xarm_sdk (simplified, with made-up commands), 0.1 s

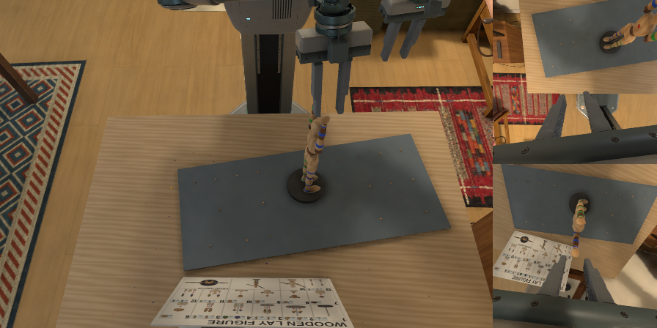R 655 127 465, 34 5 -94, -16 99 0, 36. L 446 311 407, 0 0 -100, 16 -99 0, 36. Base. Camera 1128 7 1089, -48 -6 -88, -3 100 -6
right.set_servo_cartesian([654.6, 127.4, 464.7, -179.7, 19.9, -170.8])
right.set_gripper_position(242)
left.set_servo_cartesian([446.0, 311.5, 407.0, 179.9, -0.2, 9.4])
left.set_gripper_position(242)
base.move(0.0, 0.0, 0.0)

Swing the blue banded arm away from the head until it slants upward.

right.set_servo_cartesian([655.5, 126.7, 445.7, -179.7, 19.9, -170.8])
left.set_servo_cartesian([446.2, 311.4, 407.0, 180.0, -0.2, 9.4])
